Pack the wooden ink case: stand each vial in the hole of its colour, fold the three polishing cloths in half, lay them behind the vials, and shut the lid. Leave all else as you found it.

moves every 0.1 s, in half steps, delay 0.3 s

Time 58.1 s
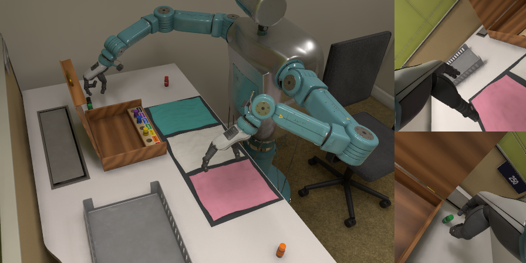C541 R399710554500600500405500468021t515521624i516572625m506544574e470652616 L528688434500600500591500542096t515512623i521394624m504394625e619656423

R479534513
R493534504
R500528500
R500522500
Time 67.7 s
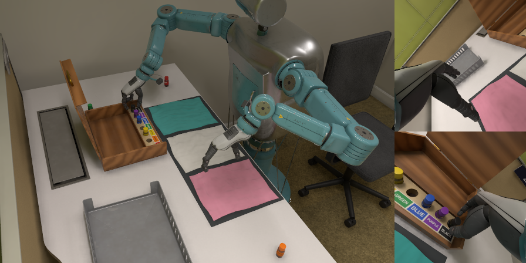C541 R439724549500600501409500458021t516521625i516572626m507543570e473655629 L528688434500600500591500542096t515512623i521394624m504394625e619656423

hold
R499486502
R499470502
R498454499
R492446500
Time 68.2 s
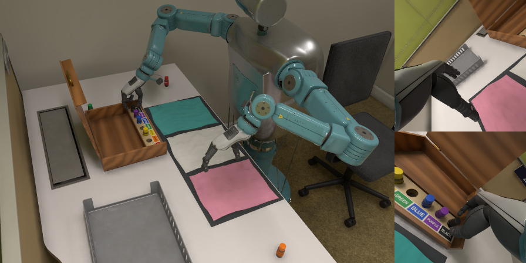C541 R439724549500600501409500458022t515521625i516573626m507544574e473655629 L528688434500600500591500542096t515512623i521394624m504394625e619656423

R468452501500502500500
R443464502
R425480500500504500500
R416492500500504500500
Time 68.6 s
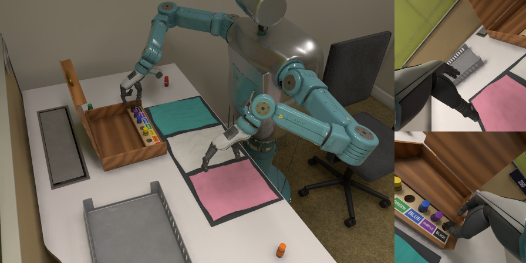C541 R438715549500600501409500458022t515521625i516573626m507544574e473651630 L528688434500600500591500542096t515512623i521394624m504394625e619656423

R414500501500504500500
R414502501498504501500
R414500501498506501500
R416500502
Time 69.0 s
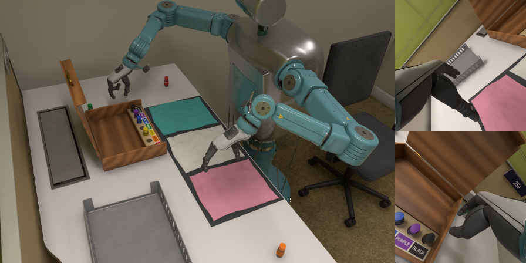C541 R424710549501600501408501460022t515521625i516573626m507544574e472650626 L528688434500600500591500542096t515512623i521394624m504394625e619656423

R422502502499504502500
R429504501499504502500
R443514502
R458526502501504502500
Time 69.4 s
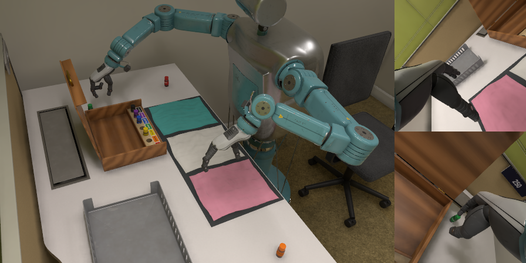C541 R406710549501600500407501463022t515521625i516573626m507544574e470651618 L528688434500600500591500542096t515512623i521394624m504394625e619656423

R477534501
R490534499
R498530499500500500500
R500522500
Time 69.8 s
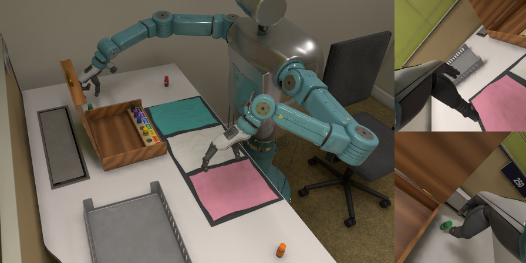C541 R393713549501600500406500465022t515521625i516573626m507544574e469655607 L528688434500600500591500542096t515512623i521394624m504394625e619656423

R500512500
hold
hold
hold
